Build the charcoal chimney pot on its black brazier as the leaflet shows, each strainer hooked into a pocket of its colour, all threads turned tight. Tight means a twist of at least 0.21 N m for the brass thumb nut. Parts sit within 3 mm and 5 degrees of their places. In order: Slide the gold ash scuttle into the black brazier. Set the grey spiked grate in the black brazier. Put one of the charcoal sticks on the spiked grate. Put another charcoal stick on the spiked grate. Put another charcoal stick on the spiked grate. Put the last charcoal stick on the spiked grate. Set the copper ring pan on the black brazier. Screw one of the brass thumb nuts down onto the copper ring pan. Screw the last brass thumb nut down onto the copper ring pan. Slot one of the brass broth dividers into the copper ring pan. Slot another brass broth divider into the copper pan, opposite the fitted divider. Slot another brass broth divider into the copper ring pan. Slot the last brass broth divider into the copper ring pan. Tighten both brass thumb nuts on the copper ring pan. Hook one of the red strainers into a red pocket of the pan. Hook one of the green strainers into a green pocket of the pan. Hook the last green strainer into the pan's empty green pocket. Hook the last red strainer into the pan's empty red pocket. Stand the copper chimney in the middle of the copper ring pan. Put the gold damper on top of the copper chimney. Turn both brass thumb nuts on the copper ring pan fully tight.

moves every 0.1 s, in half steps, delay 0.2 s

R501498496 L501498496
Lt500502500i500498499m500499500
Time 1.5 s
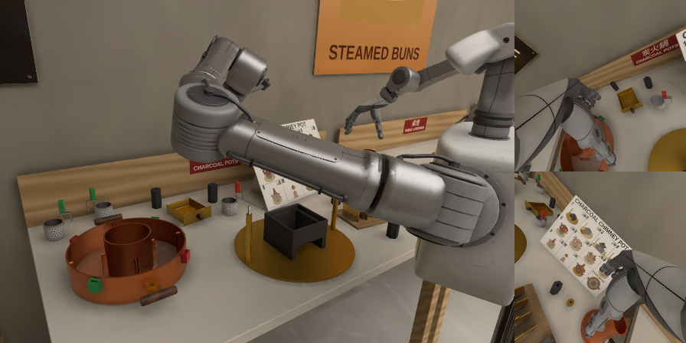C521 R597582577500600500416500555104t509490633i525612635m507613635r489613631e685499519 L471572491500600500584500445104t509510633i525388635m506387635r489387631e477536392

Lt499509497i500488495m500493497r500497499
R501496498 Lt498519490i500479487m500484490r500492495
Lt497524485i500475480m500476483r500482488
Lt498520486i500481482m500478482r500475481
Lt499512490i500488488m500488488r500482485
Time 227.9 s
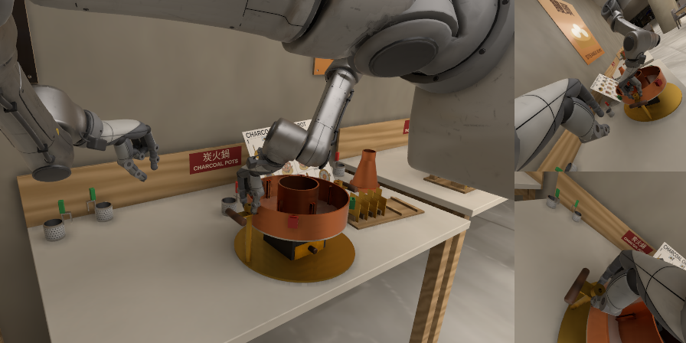C521 R494606464500600500443500582010t516532634i517568635m507547573r489544565e565505491 L441569427521591537455542422008t516467634i517433636m507453580r489457571e441489322

R503498500502502501500t505539482m500500497
R503498500500508500500t505539482m500501497r500501498e492500494
R502498497500514500500t505539482e489500491
R502498497500522500500t505539482m500501499r500501499
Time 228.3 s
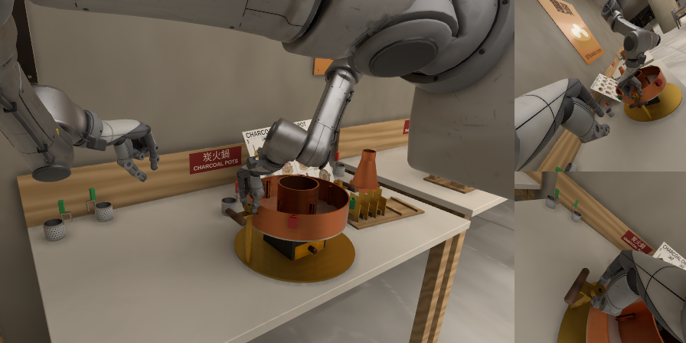C521 R494606464499600500444500583010t516532634i517568635m507547569r489545561e565505491 L441569427521591537455542422008t516467634i517433636m507453580r489457571e441489322

R502498497500528500500t505539482
R502498497500530500500t505539482
R502498497500528500500t505539482
R501498498500524500500t505539482
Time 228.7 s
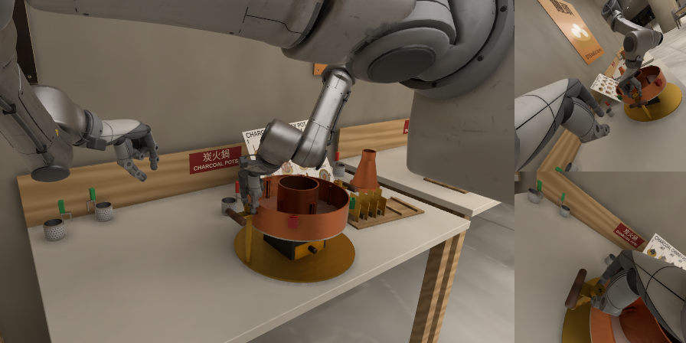C521 R494606464500600500458500591010t516532634i517568635m507548568r489546560e563506489 L441569427521591537455542422008t516467634i517433636m507453580r489457571e441489321

R502498497500516500500t505539482
R502498497500510500500t505540482
Rt505539482
Rt505539482
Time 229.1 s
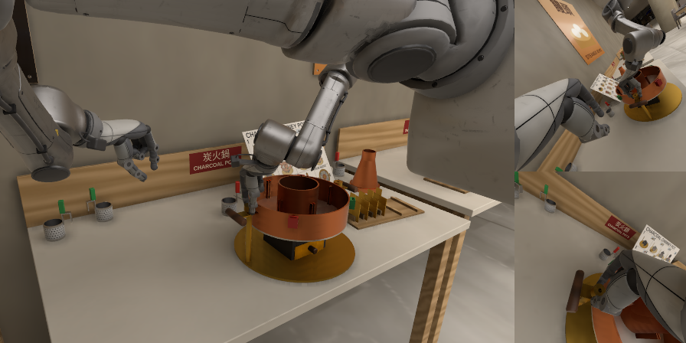C521 R494606464500600500469500595011t515532634i518568635m507548568r489546560e562508487 L441569427521591537455542422008t516467634i517433636m507453580r489457571e441489321

Rt505539482
Rt505540482
Rt505540482
Rt504531488i504471487
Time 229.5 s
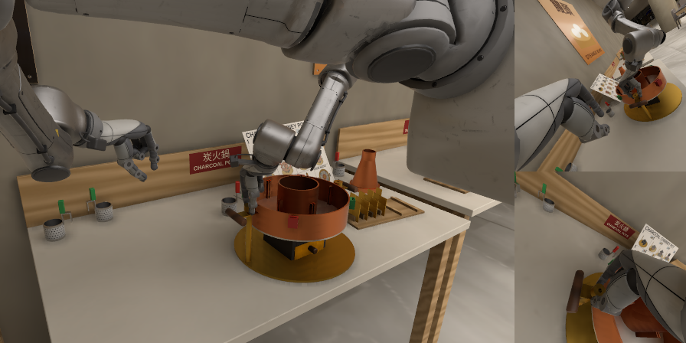C521 R494606464500600500471500596010t515532634i518568635m507548568r489546560e561508487 L441569427521591537455542422008t516467634i517433636m507453580r489457571e441489321

Rt501511497i501490497
Rt500499500i500501500
R501498498
Rt500499500
Rt500499500i500499500
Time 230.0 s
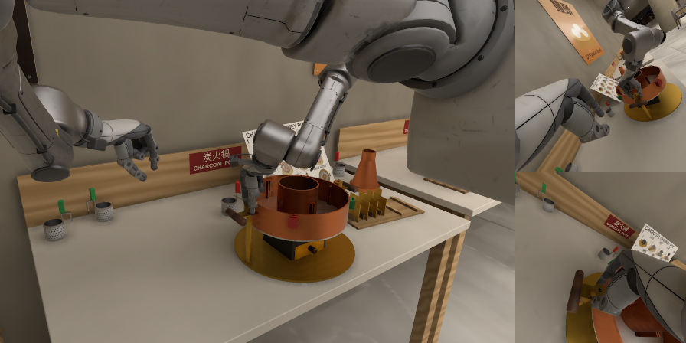C521 R494606464500600500471500596012t515531634i518570636m507548568r489546560e561508487 L441569427521591537455542422008t516467634i517433636m507453580r489457571e441489321

Rt500498500i500502500
Rt499495500i499504500m500499504r500499503
Rt500496500i499505500m500499507r500498506
Rt500499500i499503500m500498508r500497507
R503498500502498501500i499500500m500500507r500498507e496496495
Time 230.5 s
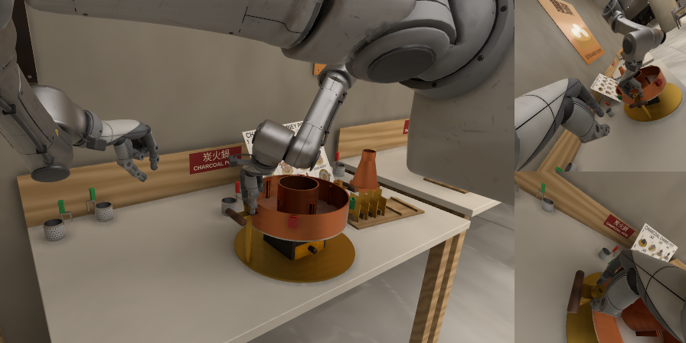C521 R494606464500600500471500596016t515529634i518572636m507548568r489546560e561508487 L441569427521591537455542422008t516467634i517433636m507453580r489457571e441489321

R503498500502492501500m499500505r500499505e498490499
R503498500500484500500
R506500499500476500500m500500502r500500502
R503496500500470500500
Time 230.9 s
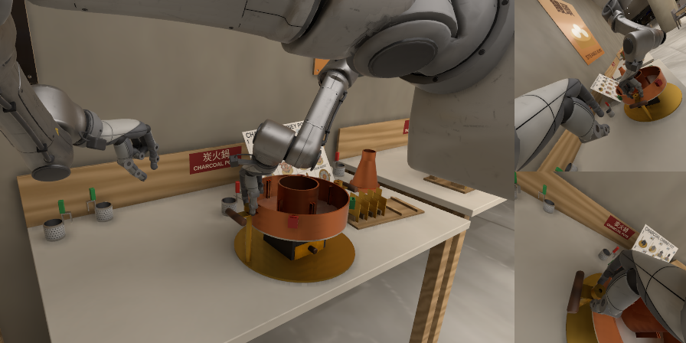C521 R494605464499600500470500596019t515526634i516575636m507547577r489543569e561507487 L441569427521590537455543422008t516467634i517433636m507453580r489457571e441489322

R504498498499464502500
R504498501499464502500
R504498501500464500500e516486515
R503498500500464500500
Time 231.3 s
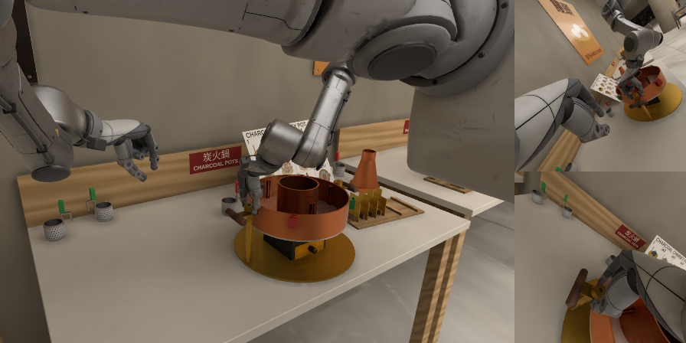C521 R494606464500600500450500587018t515527634i516575636m507547580r489543571e564505490 L441569427521591537455542422008t516467634i517433636m507453580r489457571e441489322

R501498498499466502500
R503500500499470502500e511490511
R504498501500476500500
R504496501500484500500
